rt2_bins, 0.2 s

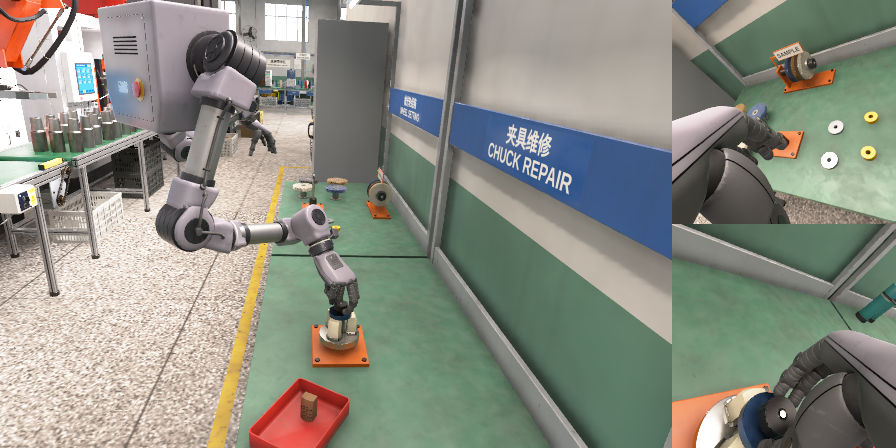R 223 -383 128, 0 0 -100, 1 -100 0, 39, tips 16 20 125, 23 74 126, 5 73 125, -12 41 58, -27 39 53. L 592 425 351, 0 0 -100, -100 0 0, 96, tips 15 12 123, 26 -105 124, 5 -106 125, -16 -106 122, -40 -102 103. Base. Camera -493 -1020 685, 69 64 -34, 69 -72 4

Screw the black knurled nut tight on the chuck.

0 128 128 128 128 128 219 150 127 129 128 128 128 128 128 128 128 128 127 131 128 128 129 128 128 128 128 128 128 0 128 128 128 128 128 128 128 128 128 128 128 128 128 128 128 128 128 128
